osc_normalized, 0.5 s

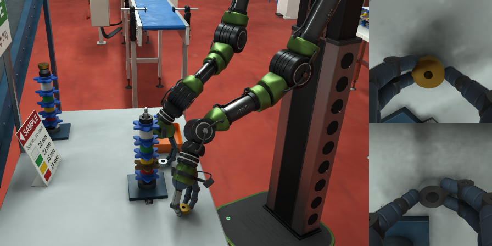R 569 3 23, 4 13 -99, -97 26 0, 25, tips 0 -21 145, 12 20 146, -12 21 146. L 625 264 24, 0 0 -100, 87 50 0, 30, tips 0 24 144, 12 -23 146, -12 -25 146. Base. Camera 1108 1103 809, -44 -77 -46, -88 48 3

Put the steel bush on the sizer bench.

[-0.001, 0.001, -0.020, 0.000, 0.000, 0.000, 0.84, 0.000, 0.000, 0.000, 0.000, 0.000, 0.000, 0.000, 0.000, 0.000, -0.004, -0.003, -0.019, 0.000, 0.000, 0.000, 0.75, 0.000, 0.000, 0.000, 0.000, 0.000, 0.000, 0.000, 0.000, 0.000, 0.000, 0.000, 0.000]
